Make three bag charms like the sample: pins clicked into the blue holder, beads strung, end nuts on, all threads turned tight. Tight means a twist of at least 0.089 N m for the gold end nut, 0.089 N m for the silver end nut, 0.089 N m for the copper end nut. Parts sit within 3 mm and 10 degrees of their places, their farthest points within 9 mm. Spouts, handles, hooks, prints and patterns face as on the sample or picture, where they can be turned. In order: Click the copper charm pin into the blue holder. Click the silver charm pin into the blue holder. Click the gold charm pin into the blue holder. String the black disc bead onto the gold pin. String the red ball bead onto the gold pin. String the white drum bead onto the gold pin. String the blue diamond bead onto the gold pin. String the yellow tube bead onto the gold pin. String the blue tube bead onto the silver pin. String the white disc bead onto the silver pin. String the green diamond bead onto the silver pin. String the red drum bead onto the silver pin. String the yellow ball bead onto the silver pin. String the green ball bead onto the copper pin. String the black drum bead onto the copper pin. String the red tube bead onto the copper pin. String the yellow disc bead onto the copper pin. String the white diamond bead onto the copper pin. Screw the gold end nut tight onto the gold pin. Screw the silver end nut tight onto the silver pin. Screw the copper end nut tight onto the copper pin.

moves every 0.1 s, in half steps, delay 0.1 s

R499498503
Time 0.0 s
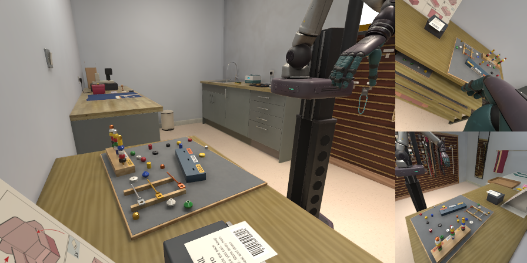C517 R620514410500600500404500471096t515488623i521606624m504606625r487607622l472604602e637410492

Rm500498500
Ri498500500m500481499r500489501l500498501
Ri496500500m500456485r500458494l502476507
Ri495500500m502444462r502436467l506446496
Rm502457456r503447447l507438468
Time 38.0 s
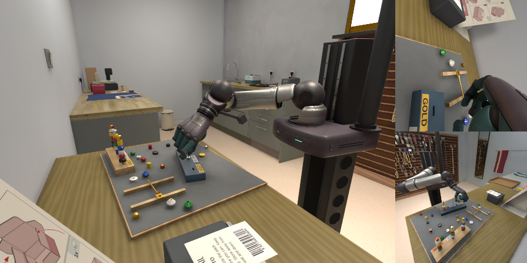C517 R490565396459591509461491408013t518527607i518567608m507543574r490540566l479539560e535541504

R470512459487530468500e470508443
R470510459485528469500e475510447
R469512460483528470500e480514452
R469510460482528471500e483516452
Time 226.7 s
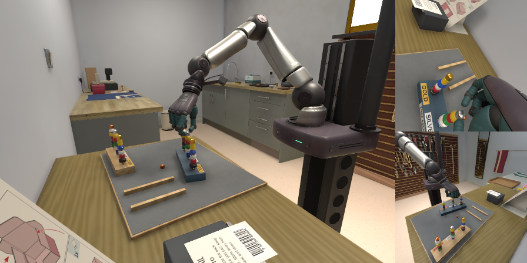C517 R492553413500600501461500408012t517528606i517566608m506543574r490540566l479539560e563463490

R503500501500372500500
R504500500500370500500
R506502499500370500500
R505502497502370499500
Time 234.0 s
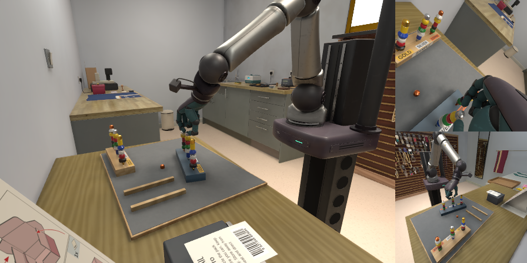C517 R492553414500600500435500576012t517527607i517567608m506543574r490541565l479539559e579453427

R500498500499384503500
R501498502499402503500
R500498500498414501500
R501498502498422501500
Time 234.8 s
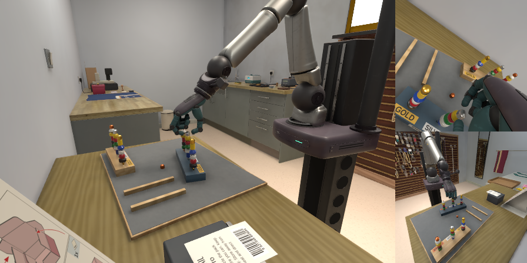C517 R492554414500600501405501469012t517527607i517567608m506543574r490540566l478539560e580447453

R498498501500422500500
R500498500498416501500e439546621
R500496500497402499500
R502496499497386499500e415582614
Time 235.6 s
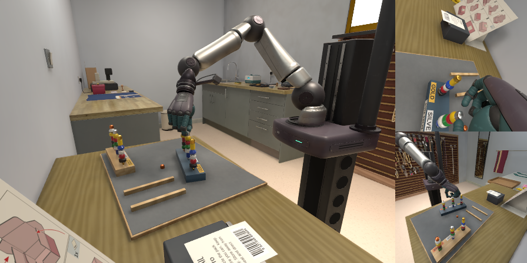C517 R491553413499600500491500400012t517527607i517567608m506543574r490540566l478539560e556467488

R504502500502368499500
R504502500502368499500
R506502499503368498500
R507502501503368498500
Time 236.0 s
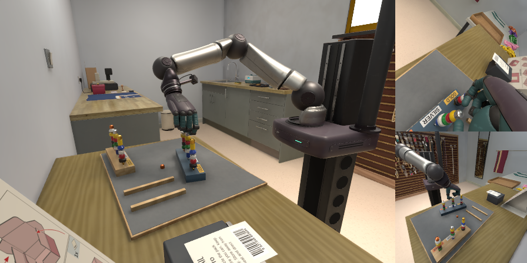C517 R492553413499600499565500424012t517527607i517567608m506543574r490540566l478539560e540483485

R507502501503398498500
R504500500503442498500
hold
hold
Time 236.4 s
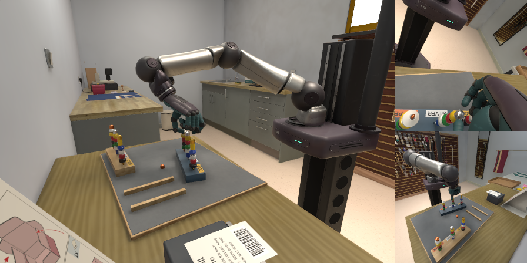C517 R492553413500600499597500477012t517527607i517567608m506543574r490540566l478539560e531490472

hold
hold
hold
R503500501t500505500i501495500
R502502499
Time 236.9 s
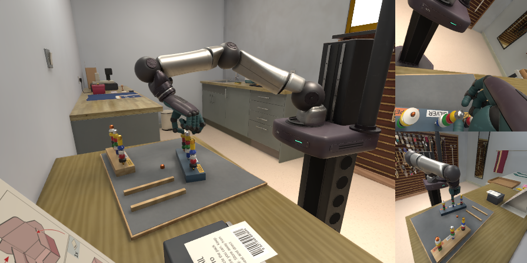C517 R492553413500600500598500478012t517527607i517567608m506543574r490540566l478539560e531490471

Ri501495500
Ri500495500
Rt500501500i500495500
R503500501498506501500t500496500i500495500
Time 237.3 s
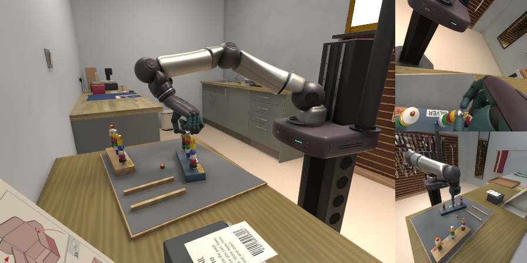C517 R492553413500600500598500478005t518532607i518561608m506543574r490540566l478539560e531490471

R501500502499542503500i501495500
R499500503501586502500t501504498i501496498m500500499
R498498505500616500500t501516493i502489492m500500497r500501498l501501498
R500498504497628499500t503524487i504483486r500500497
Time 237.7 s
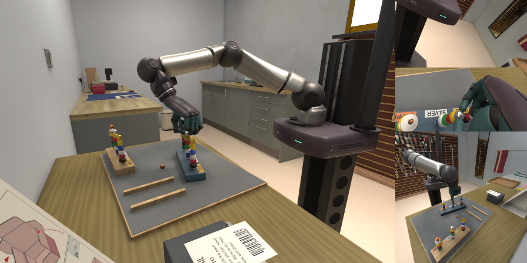C517 R492554412499600500591501458005t517529607i519556608m506543574r490540566l478539560e533488475

R500498504498630501500t503524486i505479484m500500497l501500497
R500498504498632501500t503524485i506477482m500500497r500500497l501500497e590422558
R500500504498632501500m500500497r500500497
R500500504498632501500m500500497r500500497l500500498
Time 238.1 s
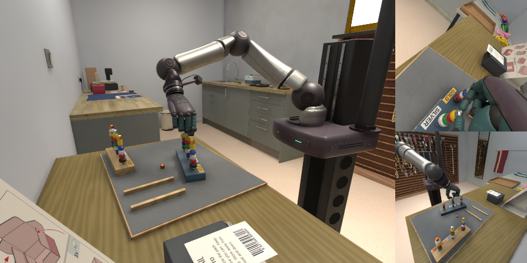C517 R492553413500600501536501407002t519533607i518557608m506543570r490540563l479539557e546476488

R502500503498632501500m500500497r500500497l500500498
R502500503498630501500
R502502503498618501500m500500497r500501497l500501498
R502502503499604503500
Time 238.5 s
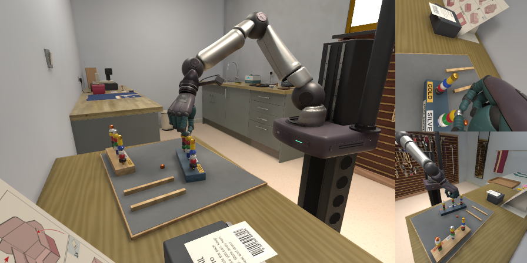C517 R492554413500600501459501409002t520534607i518557608m506544567r490540559l479540554e563459484

R502502503501592502500e569446377
R504500503501578502500m500501498r499501499l500501498
R504500503498564501500e546476406
R504500503498556501500
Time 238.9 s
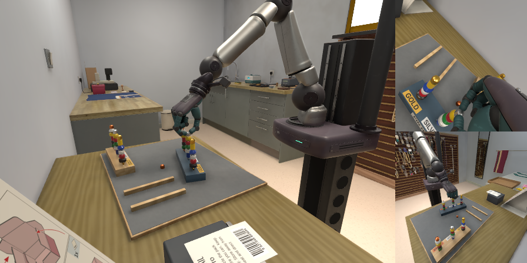C517 R491554414500600501416501446002t520534607i518558608m506544564r490541557l479541552e576449463

R504500503500554500500t500523485i506476481m500501499r500501499e532490418
R504500503501554502500
R503500501501556502500
R503500501500560500500
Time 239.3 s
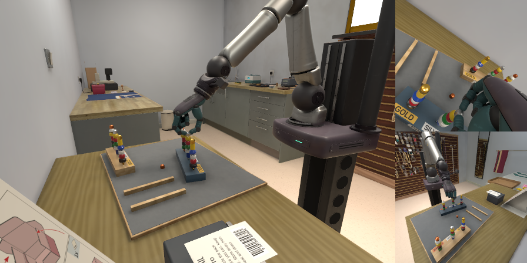C517 R492554414500600500403500477002t520534607i518557608m506545563r490542556l478541551e582446449

R503500501502562499500
R503500501503568501500
R504500503503586501500
R504500503501608502500
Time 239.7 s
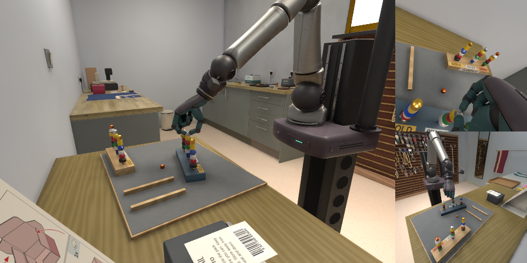C517 R492554414500600500401500513003t519534607i518558609m506545563r490542556l478541551e586447436

R503500501500624500500
R503500501500630500500
R504500500502632499500
R504500500502630499500e436568423
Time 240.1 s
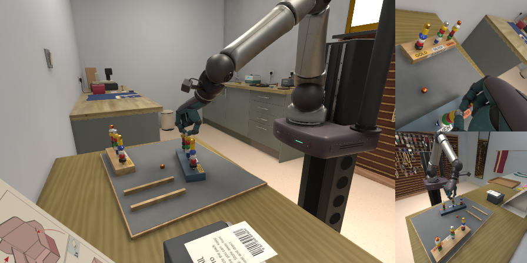C517 R492553414500600499432500573003t519534607i518557609m506545563r490542556l478541551e584454420

R505500497502630499500
R503500498500630500500
R503500498499632498500
R503500498499632498500
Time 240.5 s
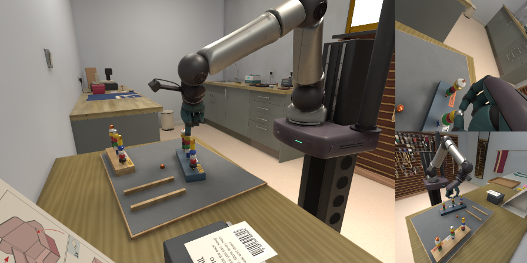C517 R493553414499600500504500600003t519534607i518557609m506545563r490542556l478541551e572465409

R502500499499630498500
R502500499499622498500t500523484i506476479r500501500
R501500502499586498500
R501500502499546498500
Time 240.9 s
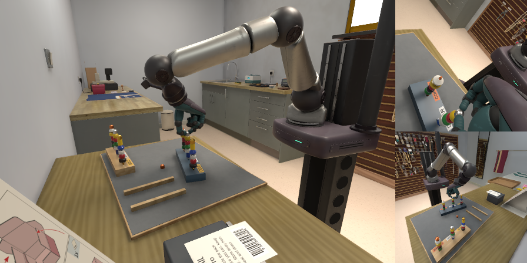C517 R493554413499600501573500568003t519534607i518557609m506545563r490542556l478541551e558477407

R503500501
Rt499521486i505477481l500501500
Rt498517489i504480484m500500499r500501499l500501499
Rt498511493i503486490
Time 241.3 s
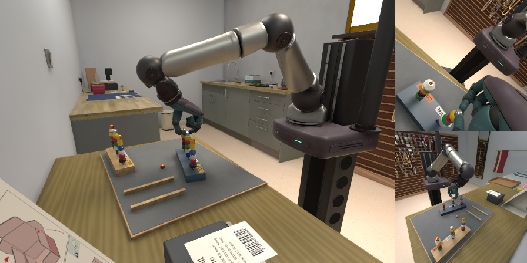C517 R493554413500600501585500552003t519534607i518557609m506545563r490543556l478542551e555479409

R501498502t500504498i501495497r500500499
Rt502499500i499501500m500500501r500499501l500499501
Rt502496501i499503500m500500501
R502498503500492500500t502494501i499505500
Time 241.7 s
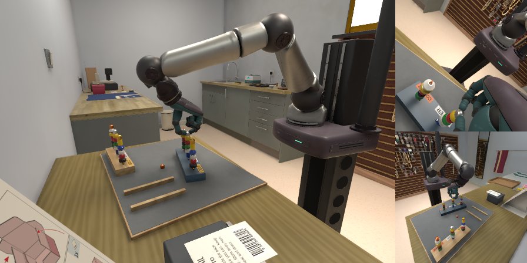C517 R493553413500600500585500552003t517534607i519558609m506545562r490543555l478542550e555479409

R502498503500456500500t500491500i499510499m500499505r500499504l500500501
R502498503500414500500t499497499i499507499m500498507l501498505
R503498505500382500500i500503499m500498507r500497505l501499504
R503496505500370500500m500500506r500497504l501497504
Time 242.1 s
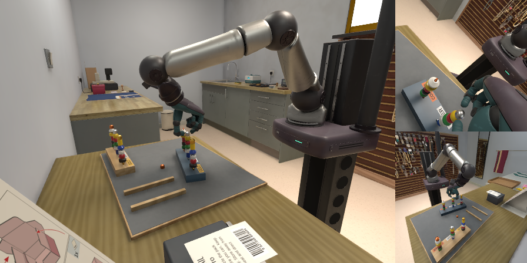C517 R493554413500600500572500570015t518526607i517567608m506544567r490542559l478541552e558477407

R501496506500368500500i500499500m500500505r500498504l501498503
R500496504501368502500r500500502l501499503e584426535
R500498504501368502500r500500502
R499498503501366502500
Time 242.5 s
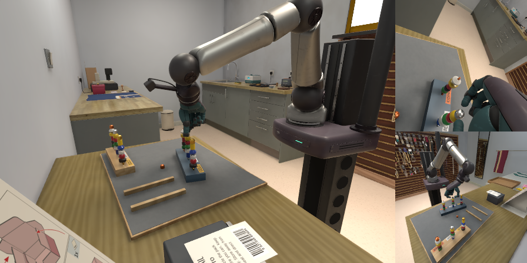C517 R493553414500600499502501600013t518527606i517566608m506543573r490539564l479538557e573465409

R499498503501366502500r500500502l500500501
R499498503501366502500r500501501
R501498502501368502500l500500501
R501498502501372502500l500501501
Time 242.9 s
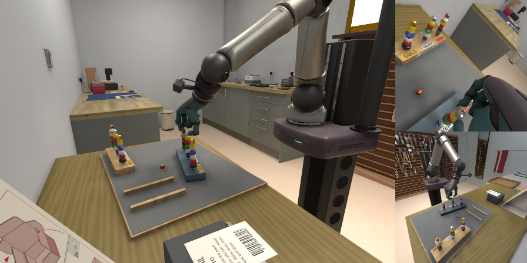C517 R492553414500600500429500571012t518527606i517566608m506543574r490539565l479538559e584453421

R501498502501388502500
R499498503498408501500
R499498503498424501500
R499496503498430501500
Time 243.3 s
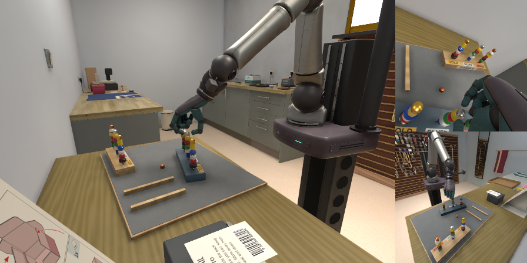C517 R492554414501600501400501509012t518527606i517566608m506543574r490540566l479539560e586448437

R499496503498434501500e473496579
R499496503498436501500
R499496503498438501500e465506581
R499498503498436501500
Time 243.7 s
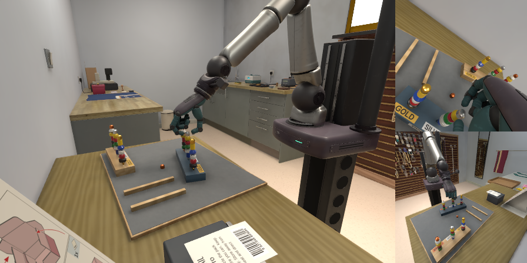C517 R492554414501600501405501468012t518527606i517566608m506543574r490540566l479539560e581447450

R500498500498428501500e454520590
R500498500500418500500
R500496500498408501500
R502496499498392501500e426556592
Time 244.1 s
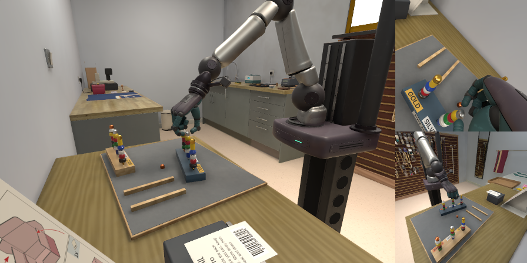C517 R492554414500600501426501432012t518527606i517566608m506543574r490540566l479539560e574450465

R502496499498380501500
R502498499498370501500
R503500501500368500500
R504502503502368499500
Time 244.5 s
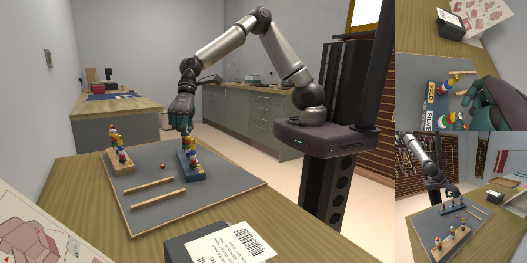C517 R492553413499600500486500401012t518527606i517566608m506543574r490540566l479539560e560460480

R505502502502368499500
R505502502502368499500
R505502502502368499500
R505502502504368500500
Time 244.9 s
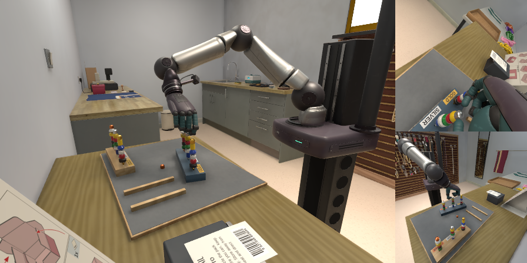C517 R492553413499600499561500421012t518527606i517566608m506543574r490540566l479539560e543475479

R504502500504378500500
R504502500504416500500
hold
R503500501
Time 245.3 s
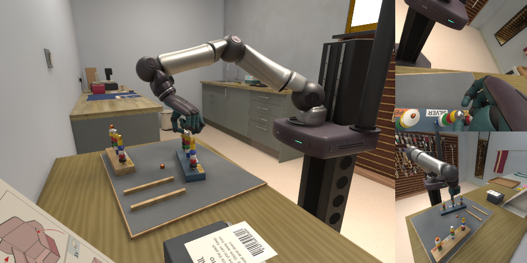C517 R492553413500600499598500480012t518527606i517566608m506543574r490540566l479539560e534485467

R503500501502496499500
hold
hold
R501500502t500505500i501495500
